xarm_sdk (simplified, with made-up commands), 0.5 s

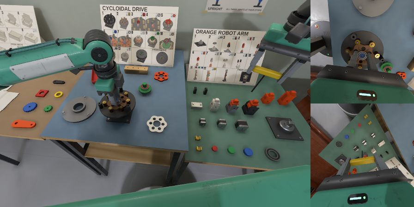R 408 -376 237, 1 1 -100, 67 74 1, 71. L 502 93 95, 0 0 -100, 97 -24 0, 29. Base. Camera 131 -12 491, 63 -9 -77, -14 -99 0
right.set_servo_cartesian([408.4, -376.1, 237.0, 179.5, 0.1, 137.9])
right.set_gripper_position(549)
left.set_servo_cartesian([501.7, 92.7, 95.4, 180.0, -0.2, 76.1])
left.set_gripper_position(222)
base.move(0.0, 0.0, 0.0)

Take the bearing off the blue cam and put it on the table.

right.set_servo_cartesian([408.4, -376.1, 237.2, 179.5, 0.1, 137.9])
right.set_gripper_position(472)
left.set_servo_cartesian([501.7, 93.4, 111.3, 179.9, -0.2, 76.1])
left.set_gripper_position(1)
